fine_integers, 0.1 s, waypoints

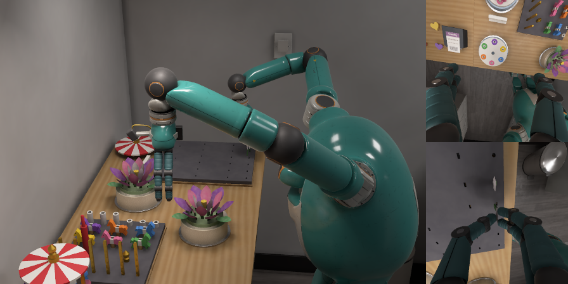R 274 -509 103, -15 2 -99, -98 10 15, 0, tips 0 -9 145, 12 9 147, -12 8 147. L 489 375 442, 0 1 -100, 0 -100 -1, 126, tips 0 75 145, 12 -74 147, -12 -74 147. Base. Camera 345 1600 1148, 2 -89 -45, -100 -2 -2
27350,-50937,10313,20389,-22517,-1736,44,0,-920,14526,1152,880,14665,-1151,787,14709,48854,37463,44155,-31326,9,28,12610,0,7514,14544,1152,-7406,14654,-1151,-7406,14654,0,0,0

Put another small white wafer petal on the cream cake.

28058,-48388,14822,22973,-20333,-1910,39,0,-501,14323,1152,614,14532,-1152,428,14585,48855,37390,44013,-31422,-11,1,12610,0,7515,14544,1151,-7407,14654,-1152,-7406,14654,-6,-11,-8
